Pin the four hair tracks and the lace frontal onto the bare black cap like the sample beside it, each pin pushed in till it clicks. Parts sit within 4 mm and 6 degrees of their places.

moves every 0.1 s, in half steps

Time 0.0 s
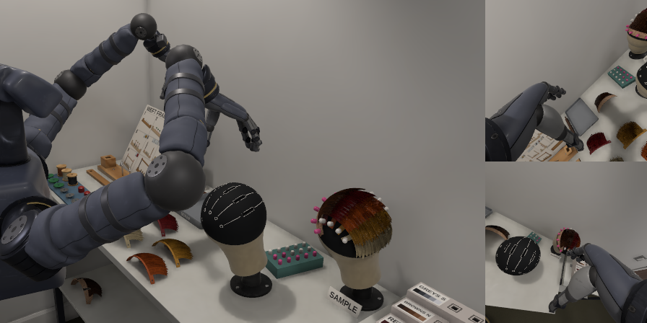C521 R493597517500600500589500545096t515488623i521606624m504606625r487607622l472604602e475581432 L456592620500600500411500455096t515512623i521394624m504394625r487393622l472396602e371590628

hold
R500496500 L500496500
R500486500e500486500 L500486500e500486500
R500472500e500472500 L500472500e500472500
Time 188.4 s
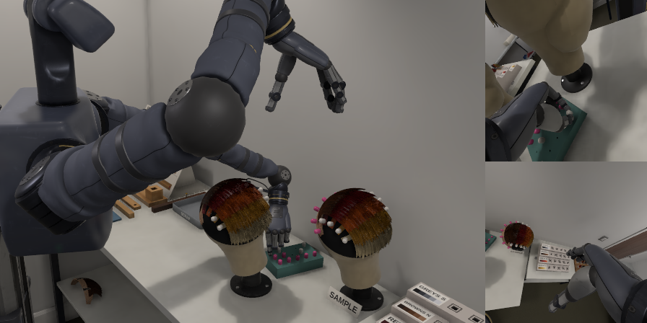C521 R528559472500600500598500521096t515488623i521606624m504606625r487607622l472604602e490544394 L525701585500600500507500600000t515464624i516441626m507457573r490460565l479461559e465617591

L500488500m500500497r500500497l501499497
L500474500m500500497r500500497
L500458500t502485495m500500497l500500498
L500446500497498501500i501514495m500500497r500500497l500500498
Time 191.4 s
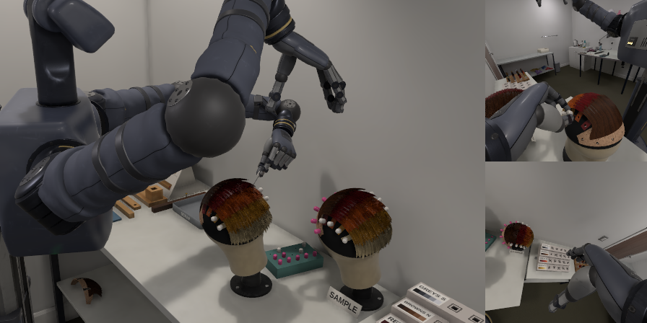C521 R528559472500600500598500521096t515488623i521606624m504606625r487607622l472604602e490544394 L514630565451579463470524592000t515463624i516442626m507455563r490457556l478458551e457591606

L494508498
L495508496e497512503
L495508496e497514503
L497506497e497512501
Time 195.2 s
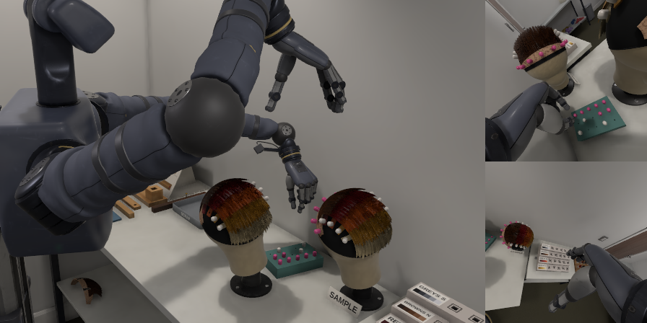C521 R528559472500600500598500521096t515488623i521606624m504606625r487607622l472604602e490544394 L543667590501600496447503585006t515468625i515438626m507457573r490459565l479461559e458603604

L537596534524482475500
L527592527521484476500e495540490
L517582517518486479500e494534492
L507560509514490486500
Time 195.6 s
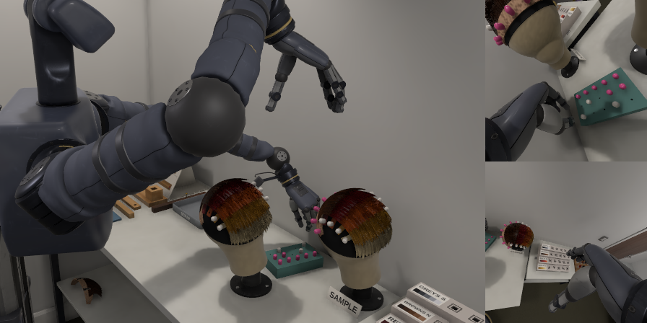C521 R528559472500600500598500521096t515488623i521606624m504606625r487607622l472604602e490544394 L551689598519597515436500577006t515468625i515438626m507457574r490460566l479461559e457611601

L501538503507494492500
L500518500504498495500
hold
hold
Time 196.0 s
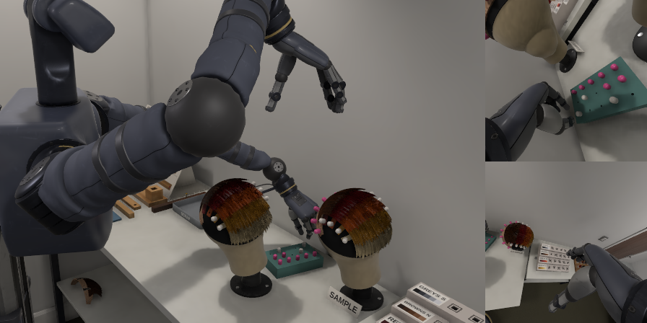C521 R528559472500600500598500521096t515488623i521606624m504606625r487607622l472604602e490544394 L552694598522596519434500576006t515468625i515438626m507457574r490460566l479461559e457614601

hold
hold
L498508499
L498518499
L501526498
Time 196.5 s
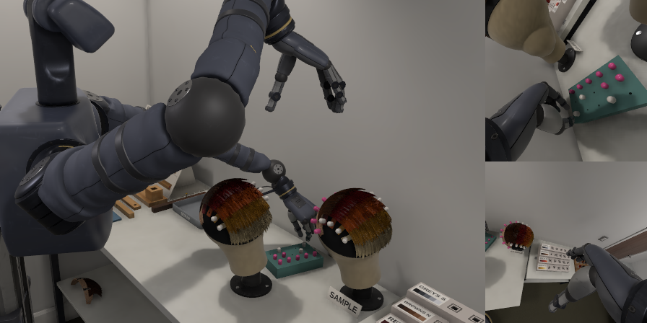C521 R528559472500600500598500521096t515488623i521606624m504606625r487607622l472604602e490544394 L551697598522596519434500576006t515468625i515438626m507457574r490460566l479461559e457615600

L500528500
L500526500
L500518500
L500508500
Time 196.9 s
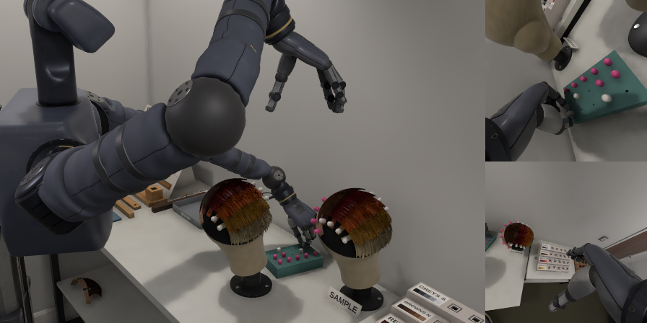C521 R528559472500600500598500521096t515488623i521606624m504606625r487607622l472604602e490544394 L552701598522596519434500576006t515468625i515438626m507457574r490460566l479461559e458619597

hold
hold
Lt501495500i501505500
Li501506500
Lt500494500i501507500
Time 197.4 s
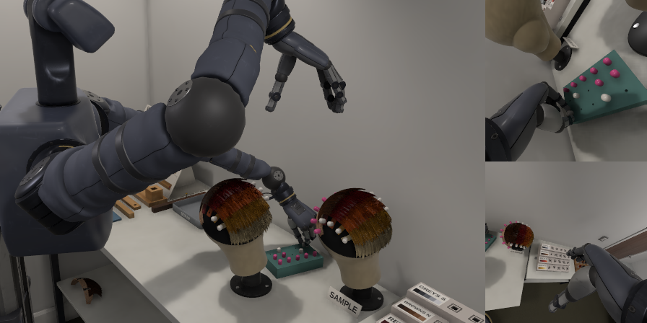C521 R528559472500600500598500521096t515488623i521606624m504606625r487607622l472604602e490544394 L552701598522596519434500576002t515465625i516441626m507457574r490460566l479461559e458620596

Lt500497499i500504499
Lt500492497i501509496m500500498r500499498l500500499
Lt501486495i502514494m500500497r500500497l501500497
L500498500t502485495i503515494m500500497r500500497
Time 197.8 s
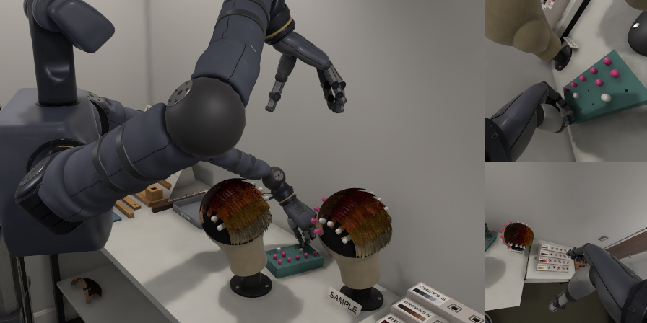C521 R528559472500600500598500521096t515488623i521606624m504606625r487607622l472604602e490544394 L552701598522596519434500576000t515464624i516443626m507456572r490460564l479461557e458620596

L500488500m500500497r500500497l501499497
L500474500m500500497r500500497
L500460500m500500497r500500497l500500498
L501448498502502501500m500500497r500500497l500500498
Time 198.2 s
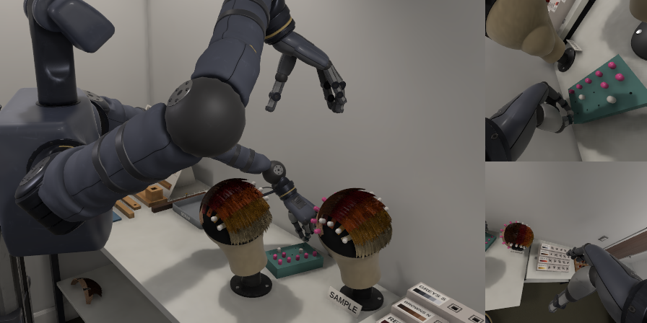C521 R528559472500600500598500521096t515488623i521606624m504606625r487607622l472604602e490544394 L552695598522596519435500576000t515464624i517443626m507456568r490460560l479460555e457616599

L499434496505508504500e498448525
L498420489508516507500m500500497r500499497l500499498
L497408478512522508500
L496402464514526509500m500500497l500499498
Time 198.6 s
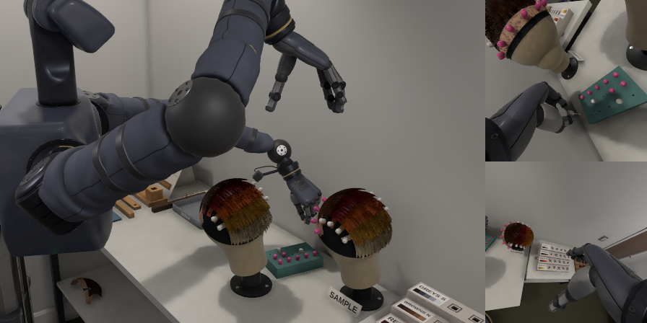C521 R528559472500600500598500521096t515488623i521606624m504606625r487607622l472604602e490544394 L551680596521595523443493582000t515464624i517443626m507456565r490459558l478459552e456604604

L493402455516528510500e508430507
L491406448517530511500m500499498r500499499l500499499e515432499
L487412442519530513500e515438493
L484420439519530513500e515446488
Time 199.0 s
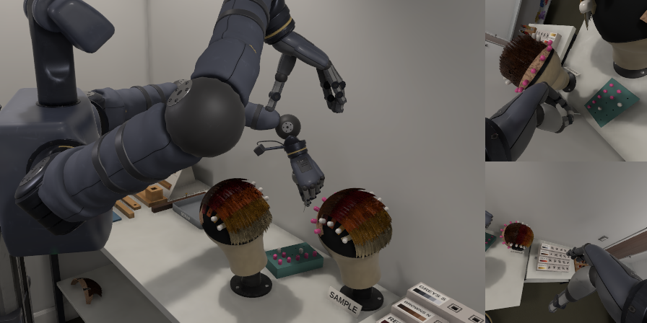C521 R528559472500600500598500521096t515488623i521606624m504606625r487607622l472604602e490544394 L549660585520593531463478590000t515464624i517443626m507455563r490458556l478458551e458590605

L480426438517532512500r499498499e518448485
L476434436517532512500
L474440437519530511500
L470444436519530511500
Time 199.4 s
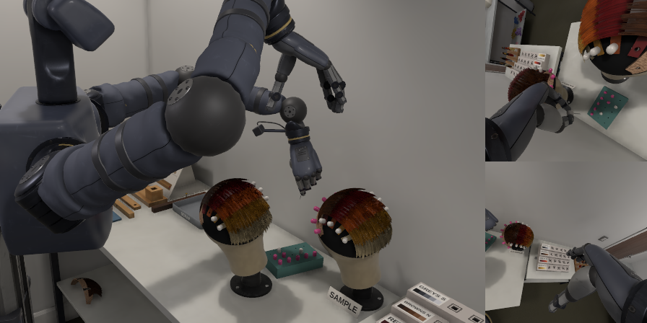C521 R528559472500600500598500521096t515488623i521606624m504606625r487607622l472604602e490544394 L543643571521589540490461592000t515464624i517443626m507455563r490457556l478458551e461580602

L467448437517530512500
L465454437517530512500
L462458440517532512500e516460472
L460462441517532512500
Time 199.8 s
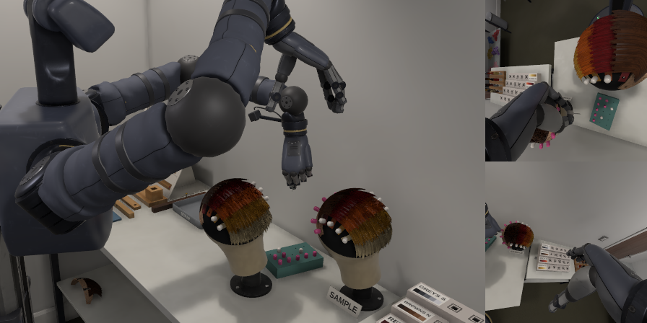C521 R528559472500600500598500521096t515488623i521606624m504606625r487607622l472604602e490544394 L537635559523586546511451586000t515464624i517443626m507455563r489457556l478458551e465571597

L455466441519530513500
L453470443519530511500
L451476446517530511500
L450478450517530512500e513470471
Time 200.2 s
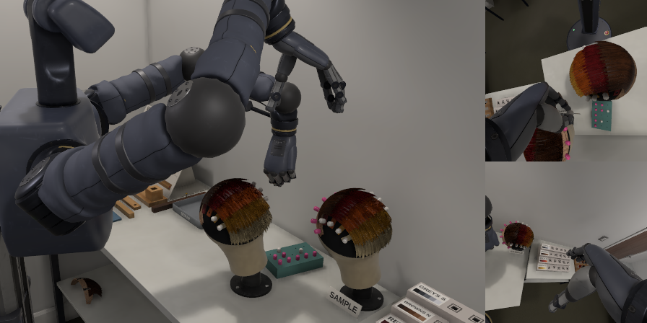C521 R528559472500600500598500521096t515488623i521606624m504606625r487607622l472604602e490544394 L525627546528580552537441571000t515464624i517443626m507455563r489457556l478458551e468565591

L447482451517530512500
L445486453517530512500
L442490454517530512500
L441492458519530513500
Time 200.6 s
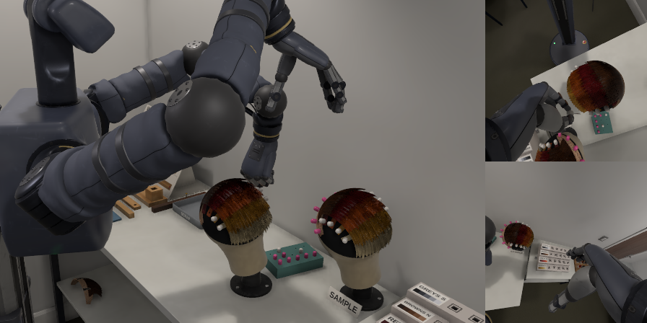C521 R528559472500600500598500521096t515488623i521606624m504606625r487607622l472604602e490544394 L513624536534576556557436552000t515464624i517443626m507455563r489457556l478458551e470560584

L440498461519532513500e513478464
L439500463517532512500t503486495i501514495e513478464
L438502467517530511500e513484464
L437506469517530511500e515490463
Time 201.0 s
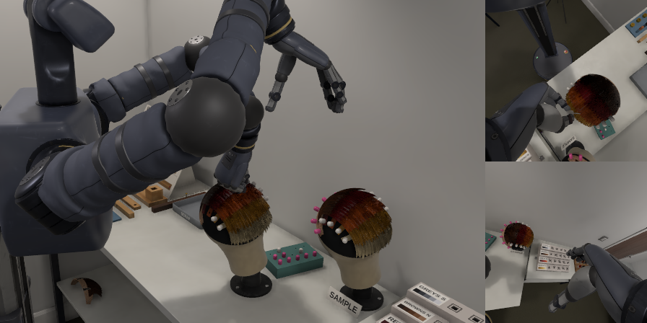C521 R528559472500600500598500521096t515488623i521606624m504606625r487607622l472604602e490544394 L500624529541571557572436528000t516464624i516442626m507455563r489457556l478458551e473556577

L435510473517530512500e515494463
L436512477517530512500e516494457
L437518481517530512500
L437520486519530513500
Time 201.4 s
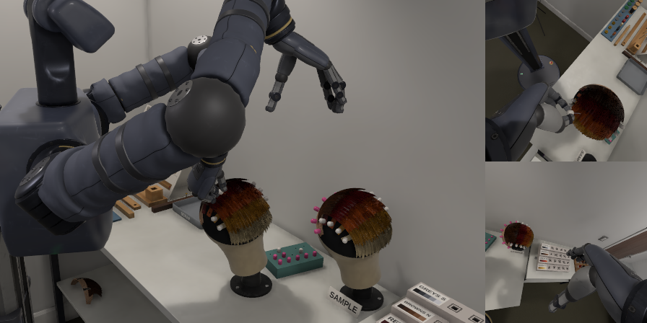C521 R528559472500600500598500521096t515488623i521606624m504606625r487607622l472604602e490544394 L486627524548568556581441502000t517463624i516442626m507455563r489457556l478458551e476554568

L440524489517530512500
L443526494517530511500
L447530500517530511500t500487495
L453532507517530512500e516512457
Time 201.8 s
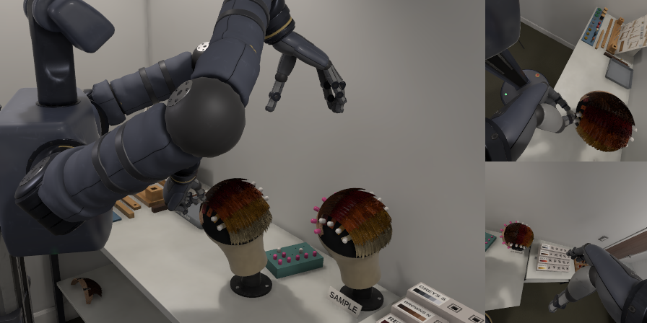C521 R528559472500600500598500521096t515488623i521606624m504606625r487607622l472604602e490544394 L475633523556565552582449475000t516464624i516442626m507455563r489457556l478458551e480557558

L461534514517530512500
L471536521517530512500
L488536528515528512500
L502532530514524509500
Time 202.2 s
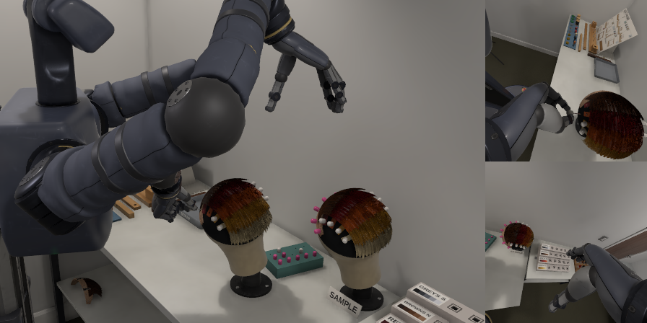C521 R528559472500600500598500521096t515488623i521606624m504606625r487607622l472604602e490544394 L471641528561563547578460452000t516464624i516442626m507455563r489457556l478458551e483561552

L510522527509516505500
L512514519505510504500
L509506510
hold
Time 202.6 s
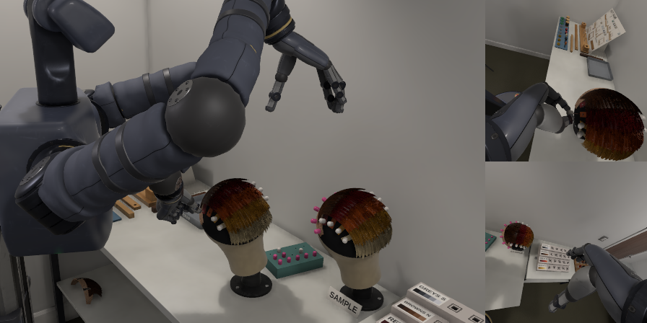C521 R528559472500600500598500521096t515488623i521606624m504606625r487607622l472604602e490544394 L473643531563563546576464446000t516464624i516442626m507455563r489457556l478458551e484563553

hold
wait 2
L502502501
L503504503500502500500
L504504506
